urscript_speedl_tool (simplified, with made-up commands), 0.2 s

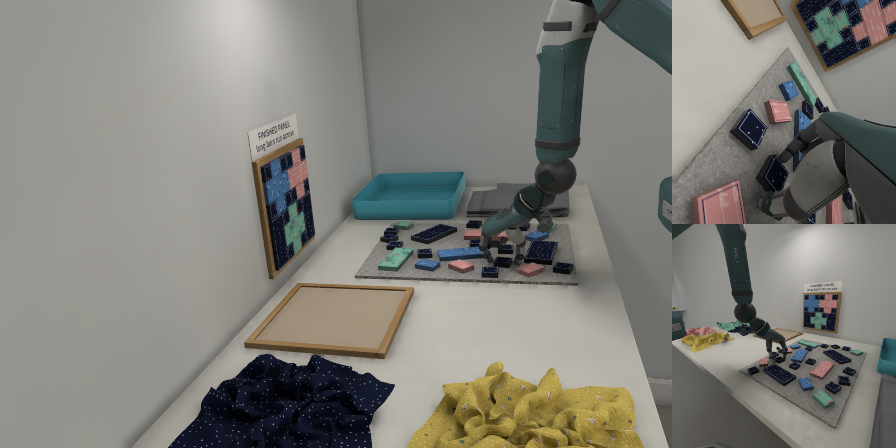R 319 494 1179, 14 96 25, -88 0 47, 28, tips 16 17 125, 15 76 125, 6 44 74. Base. Camera 518, -3 30 95, 99 10 0

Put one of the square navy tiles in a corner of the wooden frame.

speedl(in_tool([0.000, 0.000, 0.000, 0.00, 0.00, 0.00]), a=5)
rq_move(202)
set_thumb([0.000, 0.012, 0.000])
set_index([0.000, -0.013, 0.000])
set_middle([0.000, 0.000, 0.000])
set_base([0.000, 0.000, 0.00])
